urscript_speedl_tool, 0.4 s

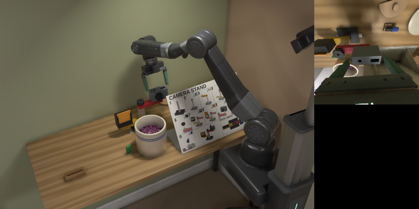R -48 960 1460, 18 93 -32, 87 1 50, 106. Base. Camera 1191, -3 60 80, 100 5 0

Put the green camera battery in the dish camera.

speedl(in_tool([-0.047, -0.044, -0.049, -0.12, 0.42, -0.49]), a=5)
rq_move(162)
set_base([0.000, 0.000, 0.000])
